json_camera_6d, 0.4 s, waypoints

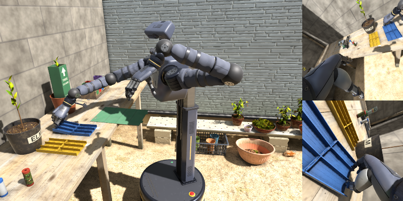R -593 156 1369, -45 78 43, -19 38 -90, 24, tips 16 18 124, 15 70 125, 7 43 71, -10 41 63, -22 39 57. L -43 -26 940, 4 92 39, 95 -15 26, 96, tips 15 12 123, 21 -106 124, 4 -106 125, -13 -107 122, -28 -104 102. Base. Camera 688, -4 -92 -39
{"right": {"position": [-0.593, 0.156, 1.369], "rotation": [0.871, 0.490, 0.021, -0.194, 0.384, -0.903], "gripper": 0.024, "thumb": [0.016, 0.018, 0.124], "index": [0.015, 0.070, 0.125], "middle": [0.007, 0.043, 0.071], "ring": [-0.010, 0.041, 0.063], "little": [-0.022, 0.039, 0.057]}, "left": {"position": [-0.043, -0.026, 0.940], "rotation": [-0.301, -0.358, 0.884, 0.953, -0.148, 0.264], "gripper": 0.096, "thumb": [0.015, 0.012, 0.123], "index": [0.021, -0.106, 0.124], "middle": [0.004, -0.106, 0.125], "ring": [-0.013, -0.107, 0.122], "little": [-0.028, -0.104, 0.102]}, "base": [0.000, 0.000, 0.000]}

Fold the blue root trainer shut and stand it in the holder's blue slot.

{"right": {"position": [-0.571, 0.097, 1.340], "rotation": [0.951, 0.298, -0.080, -0.196, 0.384, -0.903], "gripper": 0.020, "thumb": [0.016, 0.020, 0.123], "index": [0.016, 0.067, 0.125], "middle": [0.007, 0.043, 0.071], "ring": [-0.010, 0.040, 0.063], "little": [-0.021, 0.039, 0.057]}, "left": {"position": [-0.042, -0.026, 0.940], "rotation": [-0.300, -0.358, 0.884, 0.953, -0.148, 0.264], "gripper": 0.096, "thumb": [0.015, 0.012, 0.123], "index": [0.021, -0.106, 0.124], "middle": [0.004, -0.106, 0.125], "ring": [-0.013, -0.107, 0.122], "little": [-0.028, -0.104, 0.102]}, "base": [0.000, 0.000, 0.000]}
